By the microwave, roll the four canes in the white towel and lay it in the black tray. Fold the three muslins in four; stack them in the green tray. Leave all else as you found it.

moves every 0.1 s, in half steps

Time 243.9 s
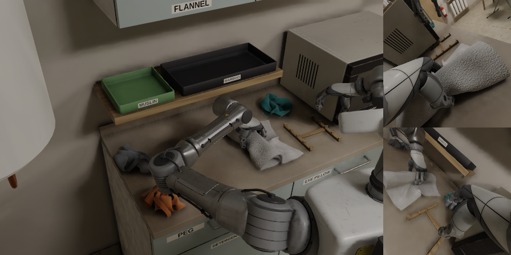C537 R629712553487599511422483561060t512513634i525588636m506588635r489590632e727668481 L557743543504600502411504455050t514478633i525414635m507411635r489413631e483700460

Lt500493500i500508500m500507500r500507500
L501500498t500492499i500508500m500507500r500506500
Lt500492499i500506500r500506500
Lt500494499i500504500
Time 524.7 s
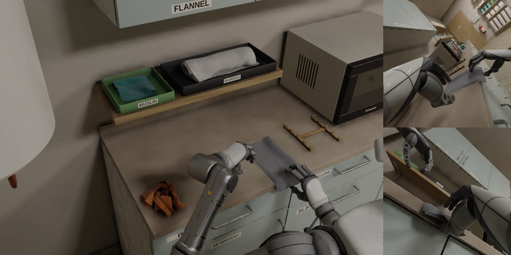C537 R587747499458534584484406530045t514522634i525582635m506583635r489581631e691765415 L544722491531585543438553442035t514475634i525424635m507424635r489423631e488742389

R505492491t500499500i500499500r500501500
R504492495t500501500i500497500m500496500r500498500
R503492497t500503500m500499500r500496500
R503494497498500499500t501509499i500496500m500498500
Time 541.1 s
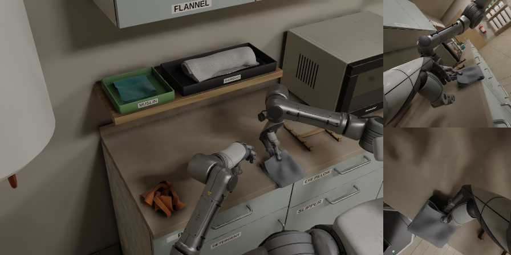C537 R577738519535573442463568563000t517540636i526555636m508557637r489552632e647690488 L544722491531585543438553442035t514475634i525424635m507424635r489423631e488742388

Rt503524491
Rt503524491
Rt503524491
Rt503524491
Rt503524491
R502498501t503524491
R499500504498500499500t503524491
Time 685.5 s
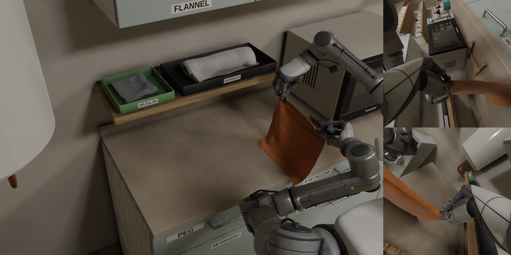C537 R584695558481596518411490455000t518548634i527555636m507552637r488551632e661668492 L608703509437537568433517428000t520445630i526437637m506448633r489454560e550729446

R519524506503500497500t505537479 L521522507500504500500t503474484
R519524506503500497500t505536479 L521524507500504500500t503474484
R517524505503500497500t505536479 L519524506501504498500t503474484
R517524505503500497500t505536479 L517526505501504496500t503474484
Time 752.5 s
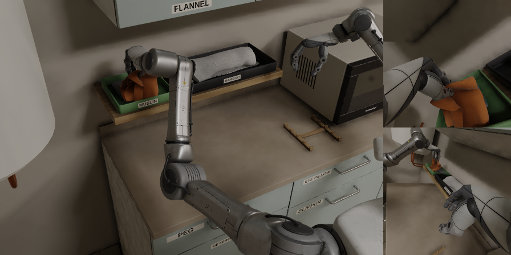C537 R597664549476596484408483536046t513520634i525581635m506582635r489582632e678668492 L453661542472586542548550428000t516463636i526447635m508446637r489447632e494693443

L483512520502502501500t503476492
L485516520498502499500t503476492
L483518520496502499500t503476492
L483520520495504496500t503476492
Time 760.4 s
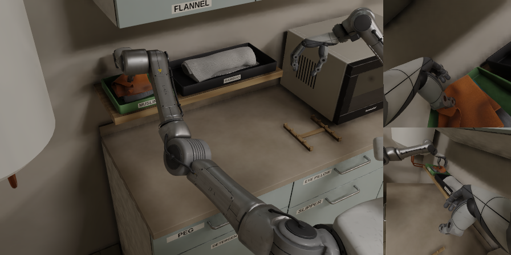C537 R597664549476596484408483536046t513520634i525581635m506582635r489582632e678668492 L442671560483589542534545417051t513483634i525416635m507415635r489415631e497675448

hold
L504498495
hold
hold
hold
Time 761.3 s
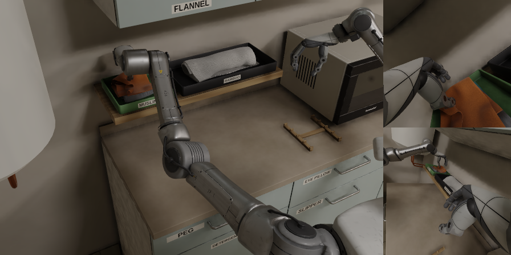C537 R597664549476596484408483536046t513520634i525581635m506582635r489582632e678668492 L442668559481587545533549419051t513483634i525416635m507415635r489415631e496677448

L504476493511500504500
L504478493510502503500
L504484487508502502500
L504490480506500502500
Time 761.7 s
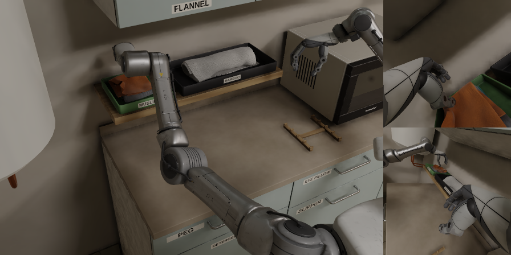C537 R597664549476596484408483536046t513520634i525581635m506582635r489582632e678668492 L443665558480584551531555422051t513483634i525416635m507415635r489415631e495681446

L502492473504500501500
L502492469504500501500
L500494473
L500496479
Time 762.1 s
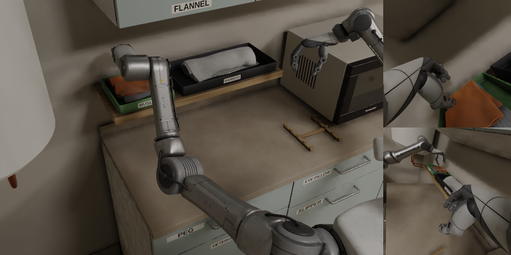C537 R597664549476596484408483536046t513520634i525581635m506582635r489582632e678668492 L443664553479582553531557424051t513483634i525416635m507415635r489415631e492687443

L502496488
hold
hold
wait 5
L504496499t500499500r500502500
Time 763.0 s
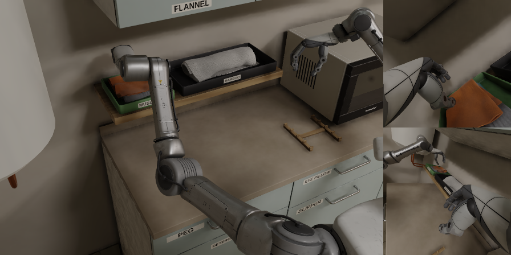C537 R597664549476596484408483536046t513520634i525581635m506582635r489582632e678668492 L443663552479582553531557424051t513483634i525416635m507415635r489415631e491687442

L506496502t500495500i499503500m500501500r500505500
L510498503t500498500i500502500r500501500
L513500504t501496500i500505500m500504500r500503500
L515500507498498499500t501496500i500505500m500505500r500504500
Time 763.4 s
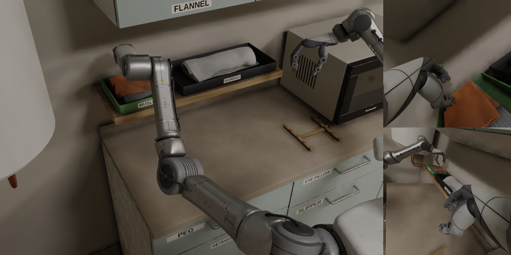C537 R597664549476596484408483536046t513520634i525581635m506582635r489582632e678668492 L444664553479582553531557424044t514479634i525419635m507418635r489418631e492687443

L518498510i500505500r500505500
L519498512496498499500t501496500i500505500m500505500r500505500
L521500513t501496500i500505500m500505500r500505500
L521500513496500499500t501496500i500504500r500504500
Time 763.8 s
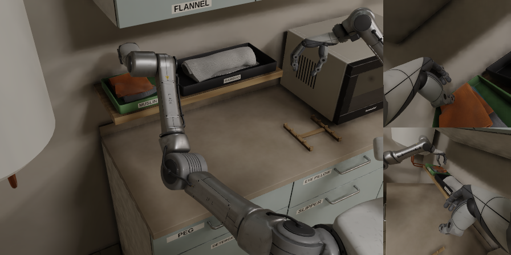C537 R597664549476596484408483536046t513520634i525581635m506582635r489582632e678668492 L447664556479584551532555423035t514475634i525425635m507423635r489424631e495685445

L520502511496500499500t501496500i500504500m500505500r500505500
L520500511496498499500t501496500i500504500m500504500
L520500511496498499500t501496500i500504500m500505500r500504500
L517502512494498498500t501496500i500504500m500505500r500503500
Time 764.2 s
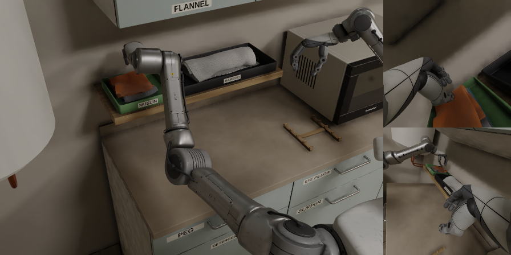C537 R597664549476596484408483536046t513520634i525581635m506582635r489582632e678668492 L451665559480585548534552422025t515470634i525430636m507429635r489429631e497683448

L513502511494498498500t501496500i500504500m500505500r500504500
L510502507496498499500t501496500i500504500m500505500r500504500
L507504504496498499500t500498500i500501500m500501500
L504506501494500498500t500495499i500503499m500501500
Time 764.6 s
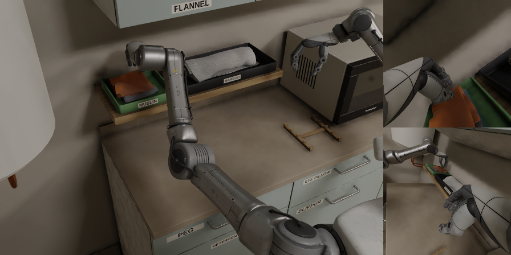C537 R597664549476596484408483536046t513520634i525581635m506582635r489582632e678668492 L453666561480588544536548420016t516466634i525434636m507434635r489434631e500681450

L502508501491500495500t500499500i500501500
L501516503489500494500t500498500i500502500
L501522503487500494500t500493498i499504499m500502499
L501526503487500496500t500500501i500499500m500501500
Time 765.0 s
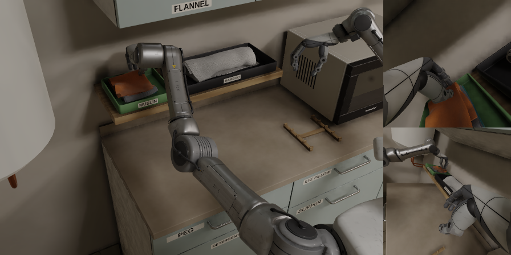C537 R597664549476596484408483536046t513520634i525581635m506582635r489582632e678668492 L452671562484592537537540416008t517461633i524438635m507435635r489434631e502675451

L502526501487500496500
L502524501487500494500t499504501
L502520501489500494500i500499500
L503514499490500497500
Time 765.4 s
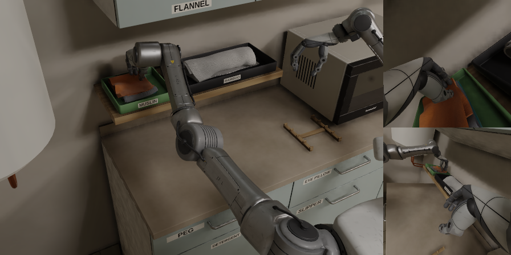C537 R597664549476596484408483536046t513520634i525581635m506582635r489582632e678668492 L452676563488595528538531413013t516464634i525435635m507435635r489434631e505667454

L504510495
L504504493498500499500
L502502492
L502492492502500501500
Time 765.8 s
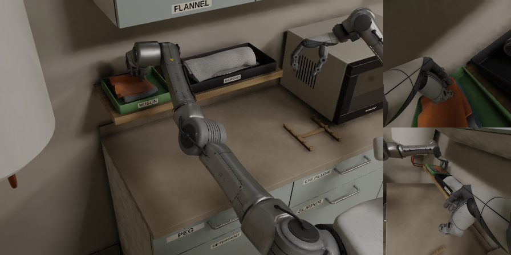C537 R597664549476596484408483536046t513520634i525581635m506582635r489582632e678668492 L452677563488596527539529412013t516464634i525435635m507435635r489434631e507663454

L506488489506500502500
L506482487509500505500
L504476487513500506500
L504470487515500507500
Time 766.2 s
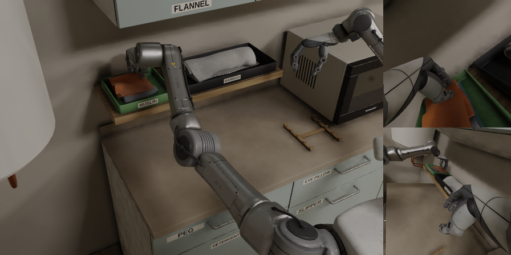C537 R597664549476596484408483536046t513520634i525581635m506582635r489582632e678668492 L452673562485593533538537415013t516464634i525435635m507435635r489434631e504672453

L506468487517500507500
L506470487517500505500
L506472489515500505500
L504478493511500504500
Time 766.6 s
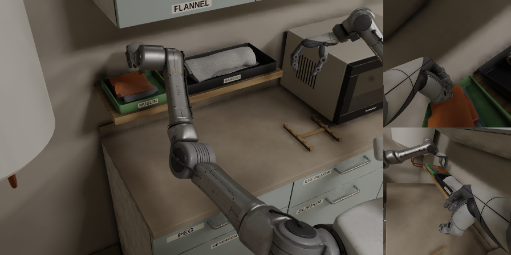C537 R597664549476596484408483536046t513520634i525581635m506582635r489582632e678668492 L453667561481588543536548420013t516464634i525435635m507435635r489434631e500680450

L504484495507500504500
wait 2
L501498496
hold
Rt500499500i500502500m500502500r500501500 L502496494t500502500i500498500m500497500r500498500
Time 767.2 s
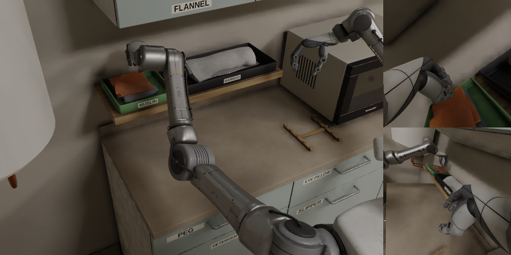C537 R597664549476596484408483536046t513520634i525581635m506582635r489582632e678668492 L453666561480587545535550421013t516464634i525435635m507435635r489434631e500681450

Rt500498500r500502500 L505494491502500501500r500497500
Rt500499500 L507492485r500498500
R504498495t500497500i500502500m500502500r500503500 L511488478504500501500t499504500i500496500m500496500r500496500
Rt500499500i500501500m500501500r500501500 L514482469506500502500t500502500i500498500m500498500r500498500
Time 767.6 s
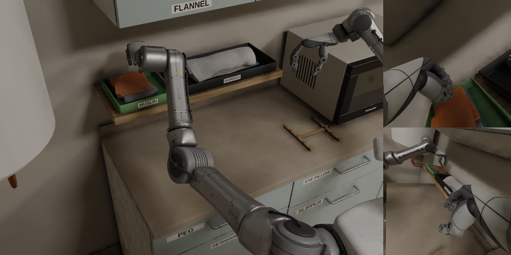C537 R597664549476596484408483536049t513519634i525583635m506584635r489584632e678668492 L453665559479586546535550421017t516466634i525433635m507432635r489432631e499684448

R504498493502502501500t499496500i500503500m500503500r500503500 L518480464508500502500t499505500i500495500m500496500r500495500
R502498492t500499500i500501500m500501500r500501500 L519480460508500502500t500502500i500498500m500499500r500499500
R503496490t499496500i500504500m500504500r500504500 L520482458506500502500t499504500i500495500m500496500r500496500
R505498491501502498500t500499500i500501500m500501500r500501500 L519484460506500502500t500501500i500499500m500498500r500499500
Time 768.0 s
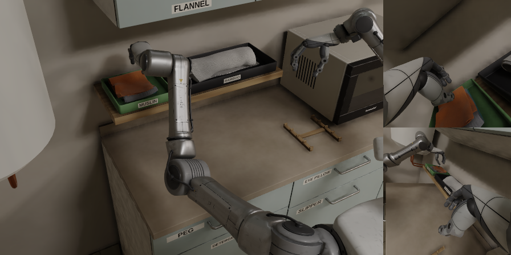C537 R598664548475596485409482536054t513516634i525586635m506586635r489587632e679669492 L457661551477583551534556424026t515470634i525428635m507428635r489428631e496692445

R505498491503502499500t499496499i500504500m500504500r500504500 L517488459502502501500t499504500i500496500m500495500r500495500
R505498491t500499499i500501500m500501500r500501500 L517490459496502499500t500502500i500499500m500499500r500499500
R506496489502502501500t499496500i500504500m500504500r500504500 L519488460t499505500i500496500m500496500r500496500
R506496489502504501500t500499500i500501500m500501500r500501500 L520490458494502498500t500502500i500499500m500499500r500499500
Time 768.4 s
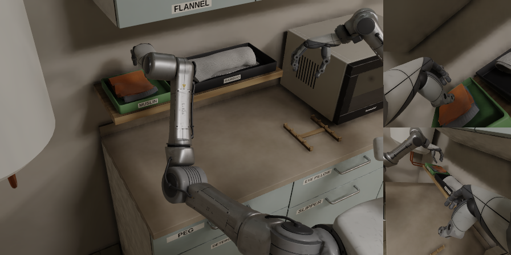C537 R598664547476596487409482537060t512513634i525589635m506589635r489590632e681670491 L461659543478583551533556424033t515474634i525425635m507425635r489424632e495696442

R506496489t499496500i500504500m500504500r500504500 L520490456t499504500i500496500m500496500r500496500
R506496489502502501500t500499500i500501500m500501500r500501500 L521490454494502498500t500501500i500499500m500499500r500499500e487506487
R506496489503502499500t499496500i500504500m500504500r500504500 L521492454t499504500i500495500m500496500r500495500
R506496489503502499500t500499500i500501500m500501500r500501500 L522492452494500498500t500501500i500499500m500499500r500499500
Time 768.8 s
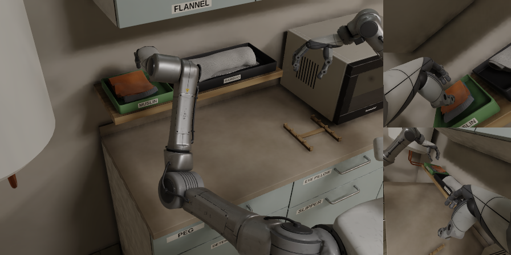C537 R599663545475596488410482539066t512510634i525592635m506592635r489592632e684671491 L465658535479585549533553422038t514477634i525422635m507422635r489421632e492699440

R506496487502502501500t499496500i500504500m500504500r500504500 L523492453t499504500i500496500m500496500r500496500
R506498487502504501500t500499500i500501500m500501500r500501500 L523492453496502499500t500501500i500499500m500499500r500499500
R506498487504504501500t499496500i500505500m500504500r500504500 L523494453495502496500t499504500i500496500m500496500r500496500
R506496487t500499500i500501500m500501500r500501500 L522492452495502496500t500501500i500499500m500499500r500499500
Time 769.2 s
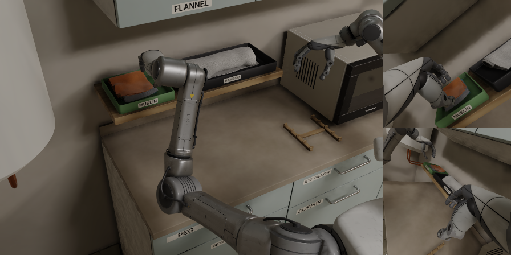C537 R600663543475596491411481541072t511507634i525595635m506595635r489596632e686672490 L470656525480586547533551421045t514480634i525418635m507419635r489418632e491701438

R506496487503502499500t499496500i500504500m500504500r500504500 L522494452494502498500t499504500i500496500m500496500r500496500
R506496489503502499500t500498500i500501500m500501500r500501500 L521496454t500501500i500499500m500499500r500499500
R506496489502502501500t499495500i500505500m500505500r500505500 L520496456494500498500t499504500i500496500m500496500r500496500
R506496489502502501500t500498500i500501500m500502500r500502500 L522496457494502498500t500501500i500499500m500499500r500499500
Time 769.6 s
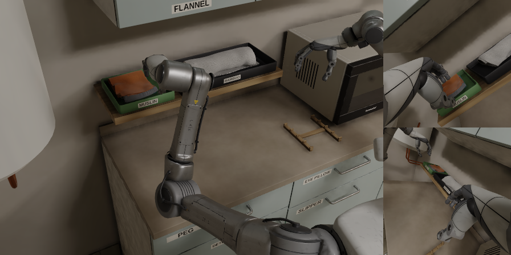C537 R601663541475597493411480542079t511503634i525598635m507598635r488599632e688673490 L474656515481588544533548419051t513483634i525415635m507415635r489415632e490702436

R506496489503504499500t499496500i500504500m500505500r500505500 L522496457494502498500t499504500i500496500m500496500r500496500
R506496489t500498500i500502500m500502500r500502499 L522500457494502498500t500501500i500499500m500499500r500499500
R506496489502502501500t499495500i500505500m500505500r500505499 L523502455495502496500t499504500i500496500m500496500r500496500
R505498491502502501500t500498500i500502500m500502500r500502500 L523504453495504496500t500501500i500499500m500499500r500499500
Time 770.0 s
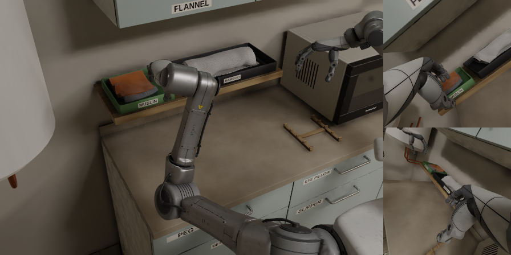C537 R602662540476597495412480543087t510499634i525603635m507603635r488603631e690673489 L479656507483589542533545417057t513485634i525412635m507412635r488412632e490704435

R505498491502502501500t499496500i500505500m500505500r500504500 L523504453492504498500t499504500i500496500m500496500r500496500e487502487
R503496490t500498500i500502500m500502500 L523504453492504498500t500501500i500499500m500499500r500499500e474494477
R502496492502502501500t499496500i500504500m500504500r500504500 L521504454492504498500t499505499i500496500m500496500r500496500e466494468
R502496492t500498500 L520506458494504498500t500502499i500499500m500499500r500499500e468494469
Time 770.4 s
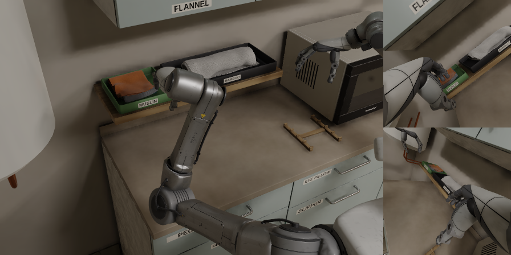C537 R603662539475597497413479544096t509495634i525607635m507607635r488608631e691674489 L484658497486591538531541414063t512488634i525409635m507409635r488409632e485703431

Rt499496500i499504500m500504500r500504500 L518506464494502498500t499505500i500496500m500496500r500496500e468492469
R504498495t500498500r500502500 L516504469495502496500t500501500i500499500m500499500r500499500e470490469
Rt499496499i500503499m500504500r500504500 L511502478t499504500i500496500m500496500r500496500e475490473
L507502483t499506500i500494500m500493500r500494500e481494479
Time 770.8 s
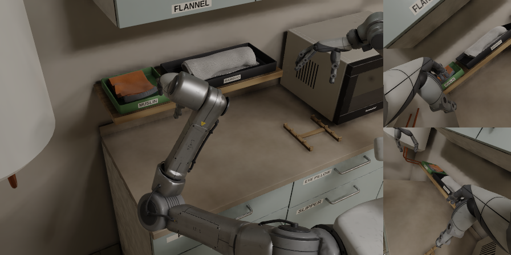C537 R603662538475597497413479545103t509492633i525611635m507610635r488611631e692674489 L487659491487593536531538413069t512492634i525407635m507407635r488406632e479702424

L505500491t499509500i500490500m500490500r500490500
Ri500503499 Lt498510500i500489500m500489500r500489500
Lt498511500i500493501m499489500r500489500
Lt499510499i500494500m499490500r500490499
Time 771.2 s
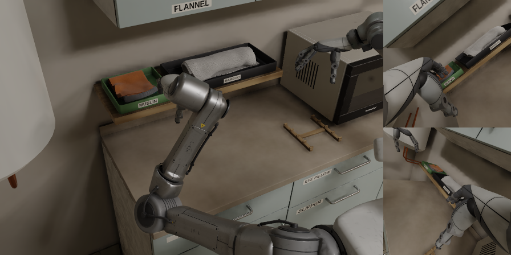C537 R603662538475597497413479544104t509489633i525609636m507613635r488614631e692674489 L487659490488593535531537412094t510504634i525394636m507394635r488393632e478701423

Lt499506499i500495500
Li500495499m500497500
R503498497
R505500497
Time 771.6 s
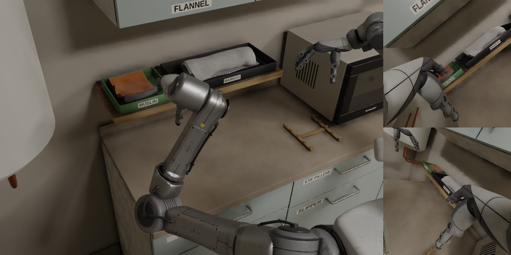C537 R603662538475597497413479544104t509489633i525610636m507613635r488614631e692674489 L487659490488593535531537412104t509510633i525388635m506387635r488387631e478701423

hold
hold
hold
hold
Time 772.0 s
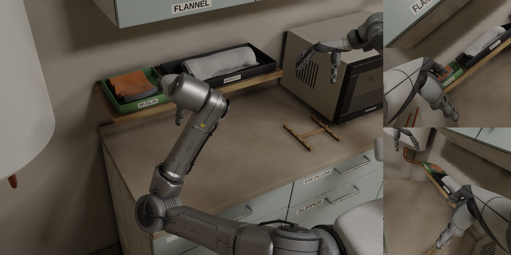C537 R603662538475597497413479544104t509489633i525610636m507613635r488614631e692674489 L487659490488593535531537412104t509510633i525388635m506387635r488387631e478701423

hold
hold
hold
hold
